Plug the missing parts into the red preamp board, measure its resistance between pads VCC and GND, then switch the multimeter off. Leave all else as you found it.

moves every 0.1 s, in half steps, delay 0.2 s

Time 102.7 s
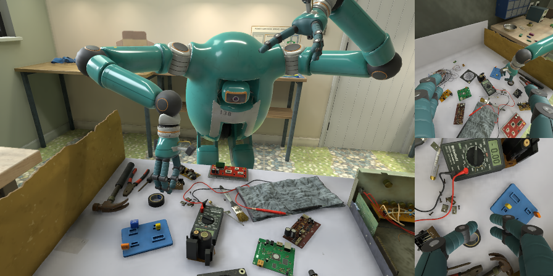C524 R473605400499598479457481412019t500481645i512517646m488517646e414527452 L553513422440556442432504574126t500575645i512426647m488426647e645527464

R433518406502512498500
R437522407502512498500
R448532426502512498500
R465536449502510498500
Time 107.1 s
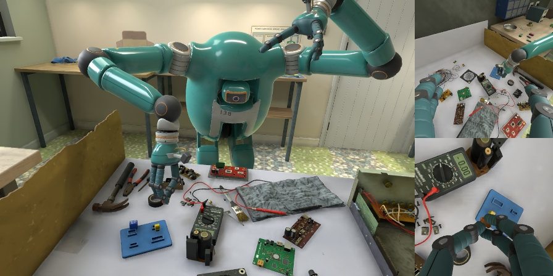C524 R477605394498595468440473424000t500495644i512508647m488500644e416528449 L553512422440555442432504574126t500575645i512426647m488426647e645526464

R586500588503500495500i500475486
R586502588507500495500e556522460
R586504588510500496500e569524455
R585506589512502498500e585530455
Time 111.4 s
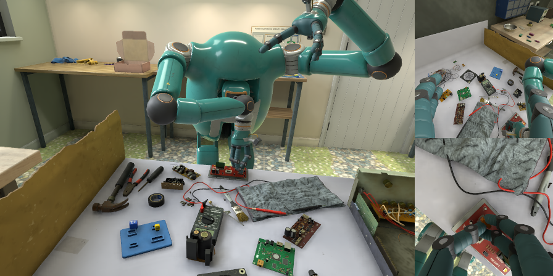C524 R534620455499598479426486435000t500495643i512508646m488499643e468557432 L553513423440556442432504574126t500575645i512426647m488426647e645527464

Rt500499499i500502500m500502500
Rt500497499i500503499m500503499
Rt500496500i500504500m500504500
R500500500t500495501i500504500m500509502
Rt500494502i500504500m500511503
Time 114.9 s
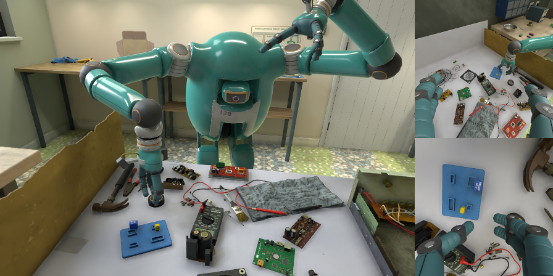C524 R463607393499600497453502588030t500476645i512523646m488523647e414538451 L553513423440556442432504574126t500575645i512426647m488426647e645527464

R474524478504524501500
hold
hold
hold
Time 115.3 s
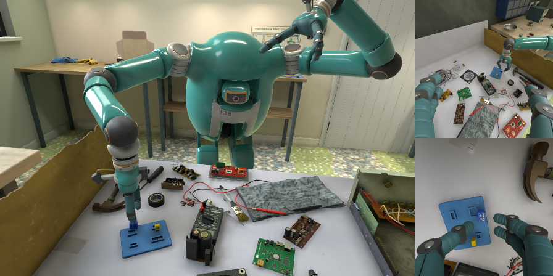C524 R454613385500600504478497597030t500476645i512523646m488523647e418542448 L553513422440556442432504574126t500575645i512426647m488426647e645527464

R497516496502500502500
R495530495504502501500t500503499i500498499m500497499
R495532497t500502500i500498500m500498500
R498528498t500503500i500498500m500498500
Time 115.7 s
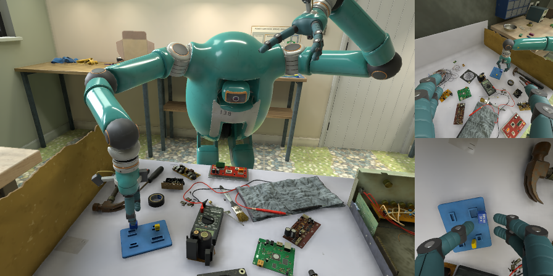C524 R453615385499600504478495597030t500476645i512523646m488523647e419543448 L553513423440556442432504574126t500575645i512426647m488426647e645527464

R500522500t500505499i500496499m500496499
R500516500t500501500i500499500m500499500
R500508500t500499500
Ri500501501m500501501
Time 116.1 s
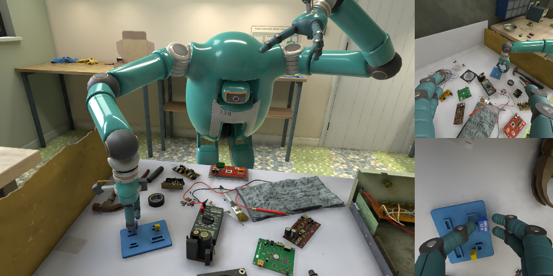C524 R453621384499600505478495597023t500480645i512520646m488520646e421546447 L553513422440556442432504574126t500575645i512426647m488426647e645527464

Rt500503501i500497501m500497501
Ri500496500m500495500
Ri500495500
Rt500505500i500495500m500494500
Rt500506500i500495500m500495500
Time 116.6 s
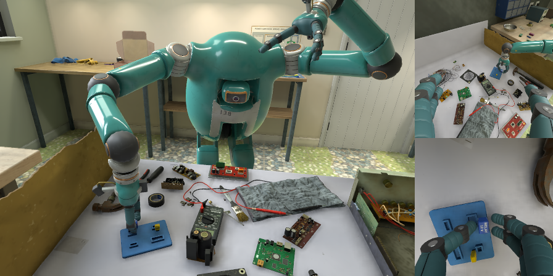C524 R453621384499600505478495597020t500481646i512518647m488518647e421547447 L553513422440556442432504574126t500575645i512426647m488426647e645527464

Ri500495500m500495500
Rt500502499i500499499m500498499
Rt500505497i500496498m500496498
Rt500507496i500495497m500494497
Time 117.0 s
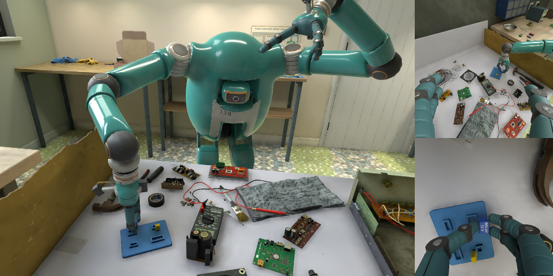C524 R453621384499600505478495597013t500484646i512515647m488514647e421547447 L553513422440556442432504574126t500575645i512426647m488426647e645527464

Ri500495498m500495498
Rm500495498
Rt500507498
hold
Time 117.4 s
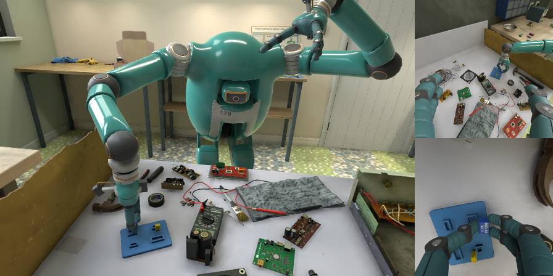C524 R453621384499600505478495597012t500485645i512514646m488513646e421547447 L553513422440556442432504574126t500575645i512426647m488426647e645527464

Rt500510497i500493498m500493498
R500490500t500518492i500487495m500487495
R500480500t500527485i500480491m500479490
R500466500t500527485i500479491m500478490
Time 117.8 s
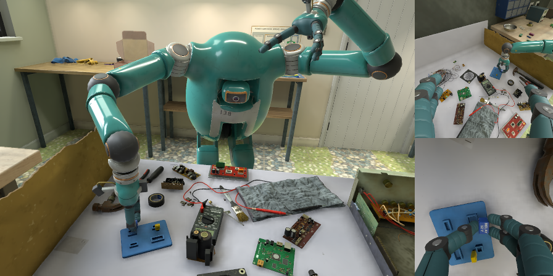C524 R453621384499600505478495597011t500485646i512514646m488513646e421547447 L553513422440556442432504574126t500575645i512426647m488426647e645527464

R502458502500498500500i500478490
R510458510498484498500
R522462521494466499500
R537468536490450500500
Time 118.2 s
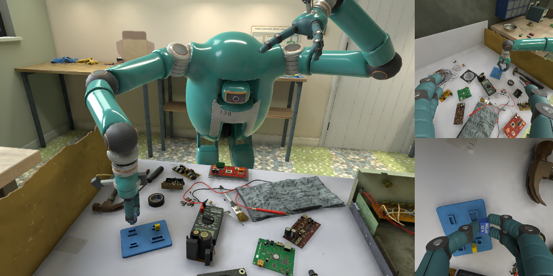C524 R453615384499600505478495597009t500487645i512513646m488513646e420544447 L553513422440556442433504574126t500575645i512426647m488426647e645527464

R551474550488440500500
R559480559490436502500
R559484561490434504500e486480513
R559488561490434504500
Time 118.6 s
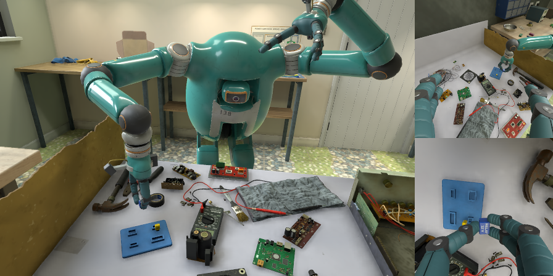C524 R460608392499600497446502584009t500487645i512513646m488513646e415539451 L553513422440556442433504574126t500575645i512426647m488426647e645527464

R562490562492434503500
R562494562492434503500
R561496560494434503500
R561498560497434505500
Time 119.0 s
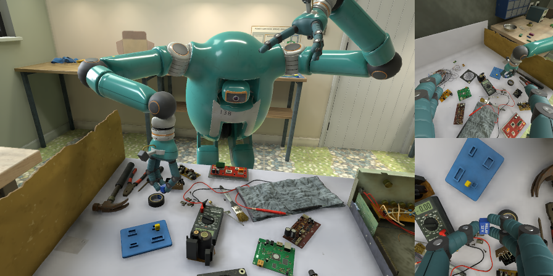C524 R473605405499599489413504548009t500487645i512513646m488513646e413536453 L553513422440556442433504574126t500575645i512426647m488426647e645527464

R561498560497434507500
R561498560497436507500
R561500560499436506500
R562502562503434506500e537512469
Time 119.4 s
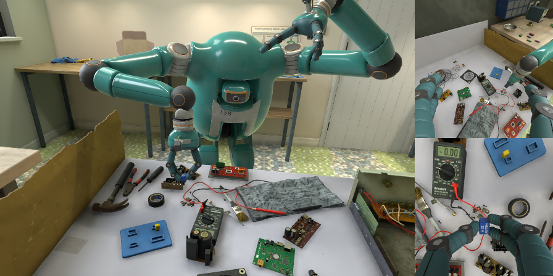C524 R487604418501599485400501500009t500487645i512513646m488513646e415538451 L553513422440556442432504574126t500575645i512426647m488426647e645526464

R563504560503434506500e544510464
R563506560505434507500
R561506560505434507500
R561508560505434507500
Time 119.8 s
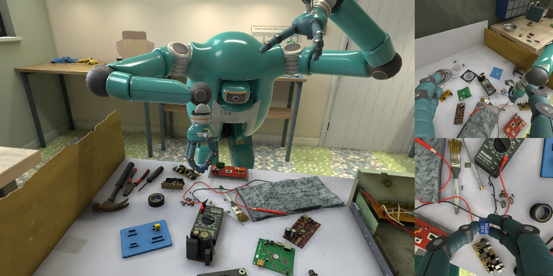C524 R500605432504599486412497453009t500487645i512513646m488513646e423541444 L553513422440556442432504574126t500575645i512426647m488426647e645527464

R561512558508436509500
R561516556508436509500
R558522555508436509500
R544528543507446507500
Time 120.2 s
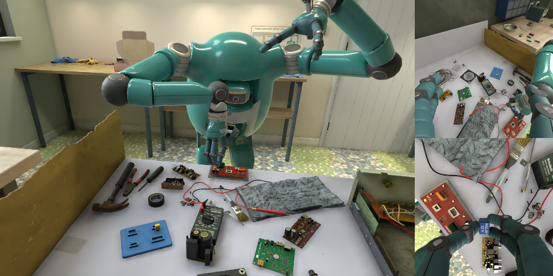C524 R513606445503600492445495417009t500487645i512513646m488513646e438545436 L553513422440556442432504574126t500575645i512426647m488426647e645527464

R529528529507458505500
R515518514503478504500
hold
R500500500500500500500
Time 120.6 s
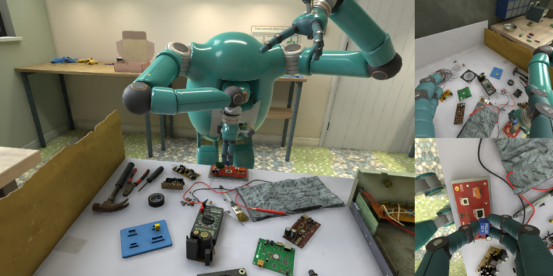C524 R523612454499600498483497402009t500487645i512513646m488513646e452550432 L553513422440556442432504574126t500575645i512426647m488426647e645527464

R500500500
R500502500
R500510502500492498500
R501518504502486498500
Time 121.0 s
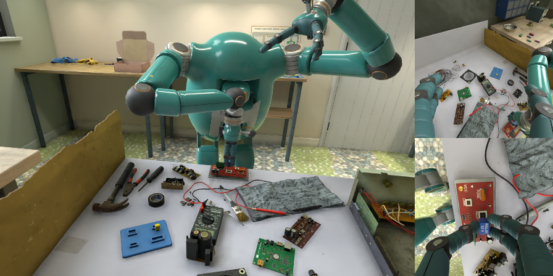C524 R523613455498600498486497401009t500487645i512513646m488513646e454550432 L553513422440556442432504574126t500575645i512426647m488426647e645527464

R500520502502490500500
R500516500
R502510500
hold
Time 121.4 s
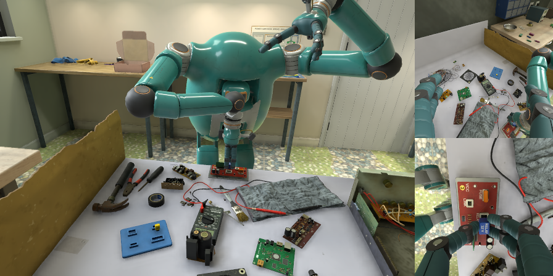C524 R523616455499600498493498400009t500487645i512513646m488513646e453552432 L553513422440556442432504574126t500575645i512426647m488426647e645527464

R500500500
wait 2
R500502500
R500506500
R500508502500500502500
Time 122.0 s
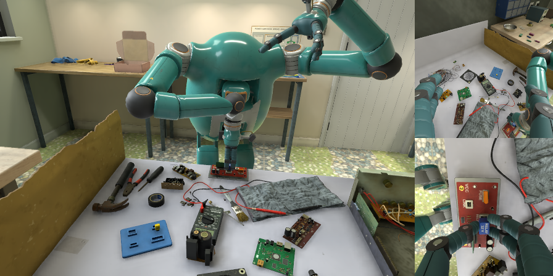C524 R523617455499600498493498400009t500487645i512513646m488513646e453553432 L553513422440556442432504574126t500575645i512426647m488426647e645527464

R498506502
R498506500
R498510500
R498512500
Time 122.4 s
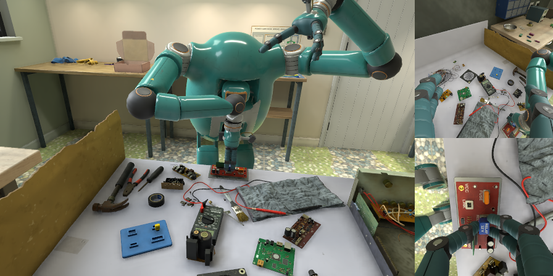C524 R523618455498600498493498400009t500487645i512513646m488513646e454553432 L553513422440556442432504574126t500575645i512426647m488426647e645527464

R498514502500500500500
R498518502
R497520505
hold
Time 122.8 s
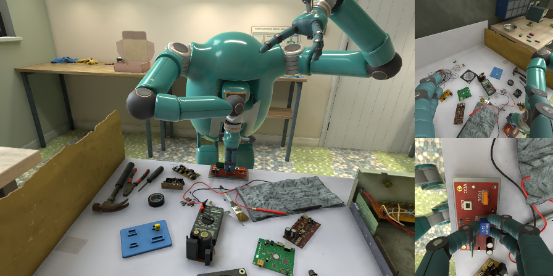C524 R523619455499600498493497400009t500487644i512514646m488513646e454554433 L553513423440556442432504574126t500575645i512426647m488426647e645527464

hold
R497518505
R497520505
R497522505
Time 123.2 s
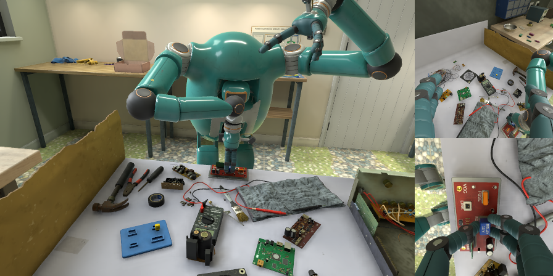C524 R523620455499600497493497400009t500488644i512514646m488513646e454554433 L553513423440556442432504574126t500575645i512426647m488426647e645527464

R497522505
R497522505
hold
hold
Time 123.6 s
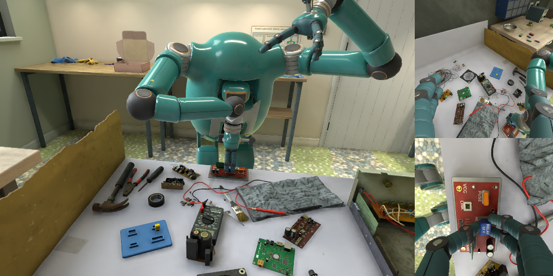C524 R523620455499600497493497400009t500488644i512514646m488514646e454555433 L553513423440556442432504574126t500575645i512426647m488426647e645527464

R498508502
R500500500t500519491i500483494m500483493
R500500500t500507497i500494498m500494498
Rt500500499i500501500m500501500
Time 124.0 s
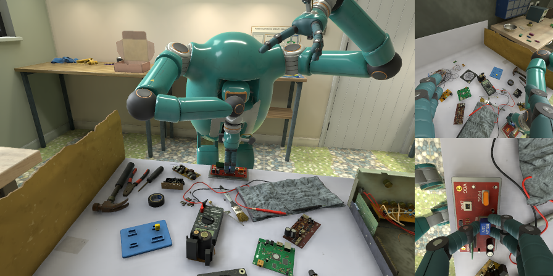C524 R523620455498600497493497400009t500488644i512514646m488513646e454555433 L553513422440556442432504574126t500575645i512426647m488426647e645527464

R500500502t500499499i500502500m500502500
Rt500498499i500503500m500503500
hold
hold
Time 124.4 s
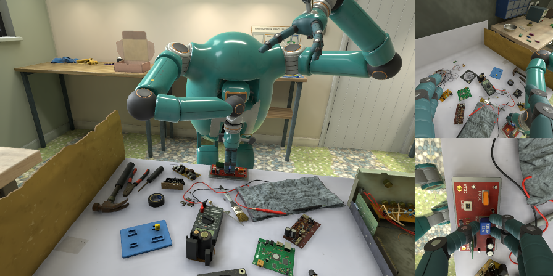C524 R523620455498600498493498400014t500485644i512517646m488516647e454554433 L553512422440555442432504574126t500575645i512426647m488426647e645527464

hold
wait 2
R500490500
R500476500
R500460498
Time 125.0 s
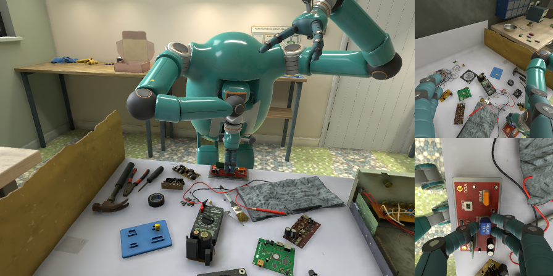C524 R523620455498600498493498400016t500484644i512518646m488517647e454554433 L553513422440556442432504574126t500575645i512426647m488426647e645527464

R497452496t500496502
R484456480496504499500t500500501i500497499m500497499e477458496
R468464459491510495500t500497502i500501500m500499500e448458505
R448472434489516494500t500499501i500499500m500501500
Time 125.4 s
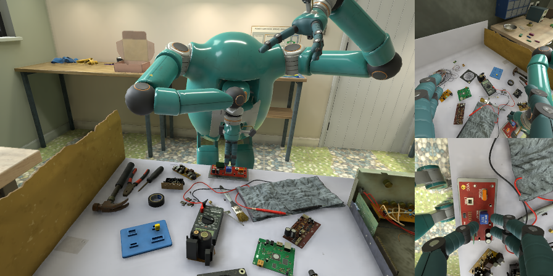C524 R523611455498600498492498400018t500483644i512518646m488517647e454550432 L553513422440555442432504574126t500575645i512426647m488426647e645527464

R433480418487518494500i500500501
R427486409485518495500m500501500
R425490406485518496500
R425494406487520498500
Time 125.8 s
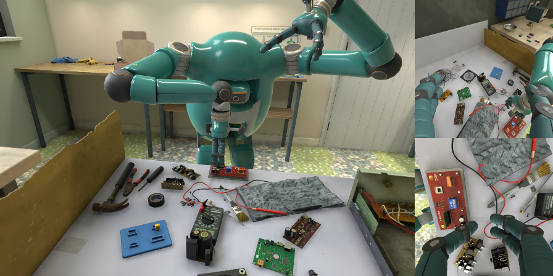C524 R511605439502599489481489403019t500482646i512518647m488518646e439541435 L553513422440556442433504574126t500575645i512426647m488426647e645527464

R425498406492520499500
R427502405494518501500
R427506405496518501500
R427508405500520500500
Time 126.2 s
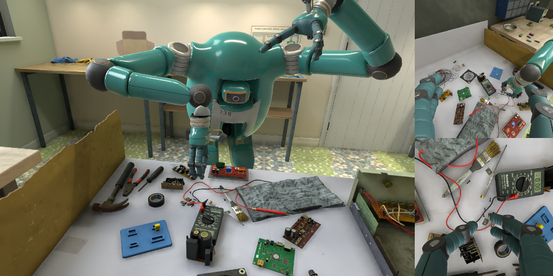C524 R495604418501598481467482407019t500481646i512517647m488518646e423535444 L553513423440555442433504574126t500575645i512426647m488426647e645527464

R427510405502520500500
R427518405504518499500
R430524411506518499500e509504492
R445534430506516499500
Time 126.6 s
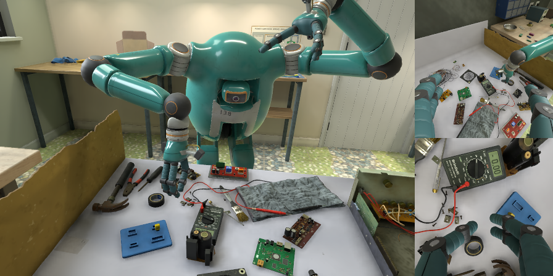C524 R479606398499598482454483413019t500481646i512517647m488517646e418534448 L553513422440556442432504574126t500575645i512426647m488426647e645527464

R463536450506512499500
R479526475
R493508493
hold
